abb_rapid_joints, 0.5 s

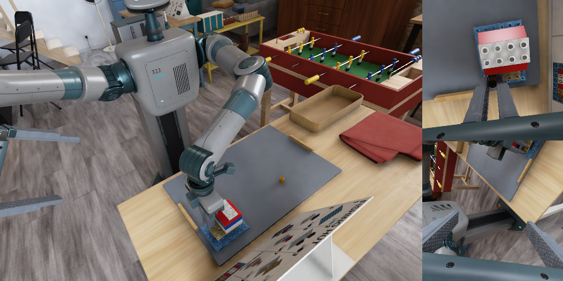R joints -40 124 38 67 162 -112 -12, 510 -444 386, -33 66 -67, 23 -63 -74, 128. L joints 97 -12 -107 61 -74 77 -20, 624 -187 65, 0 0 -100, 100 -1 0, 14. Torso joints 612. Camera 989 -353 732, -66 38 -65, 57 82 -10
T_ROB_R: MoveAbsJ [-39.6,124.3,37.9,67.4,161.6,-111.6,-11.7], vmax, fine, tool0;
T_ROB_R: g_MoveTo 128.0;
T_ROB_L: MoveAbsJ [97.4,-12.3,-107.1,61.1,-74.3,77.1,-20.2], vmax, fine, tool0;
T_ROB_L: g_MoveTo 14.4;
Set_torso [611.8];

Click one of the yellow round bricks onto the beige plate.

T_ROB_R: MoveAbsJ [-39.8,124.4,37.9,67.2,161.7,-111.7,-11.8], vmax, fine, tool0;
T_ROB_L: MoveAbsJ [96.7,-12.4,-107.5,60.8,-74.7,76.7,-20.3], vmax, fine, tool0;
T_ROB_L: g_MoveTo 0.0;
